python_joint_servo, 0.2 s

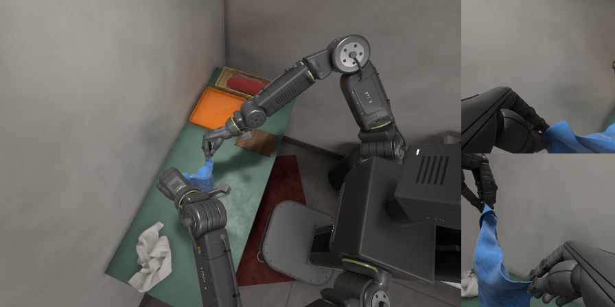R joints 134 27 -143 105 152 3 22, 558 -27 1082, 2 67 -74, 96 18 20, 0, tips 13 39 105, 22 44 106, 2 38 105, -11 38 102, -24 40 91. L joints 113 46 -91 100 75 -53 41, 593 102 1176, 33 -14 -93, -85 38 -36, 0, tips 12 -28 105, 19 -41 105, 2 -41 106, -11 -38 103, -23 -40 92. Torso joints 675. Base. Camera 383 213 1783, 15 -36 -92, -93 -36 -1
right.servo_j([2.346, 0.474, -2.490, 1.832, 2.649, 0.050, 0.385])
right.gripper.move(0.000)
right.move_thumb(0.013, 0.039, 0.105)
right.move_index(0.022, 0.044, 0.106)
right.move_middle(0.002, 0.038, 0.105)
right.move_ring(-0.011, 0.038, 0.102)
right.move_little(-0.024, 0.040, 0.091)
left.servo_j([1.965, 0.800, -1.595, 1.745, 1.301, -0.925, 0.707])
left.gripper.move(0.000)
left.move_thumb(0.012, -0.028, 0.105)
left.move_index(0.019, -0.041, 0.105)
left.move_middle(0.002, -0.041, 0.106)
left.move_ring(-0.011, -0.038, 0.103)
left.move_little(-0.023, -0.040, 0.092)
torso.move(0.675)
base.move(0.000, 0.000, 0.000)

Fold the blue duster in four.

right.servo_j([2.427, 0.398, -2.577, 1.760, 2.599, -0.030, 0.382])
right.move_thumb(0.016, 0.063, 0.094)
right.move_index(0.016, 0.030, 0.100)
right.move_middle(0.004, 0.032, 0.102)
right.move_little(-0.023, 0.040, 0.091)
left.servo_j([1.943, 0.759, -1.610, 1.710, 1.258, -0.922, 0.748])
left.move_thumb(0.016, -0.056, 0.094)
left.move_index(0.016, -0.029, 0.100)
left.move_middle(0.004, -0.033, 0.102)
left.move_ring(-0.011, -0.039, 0.103)
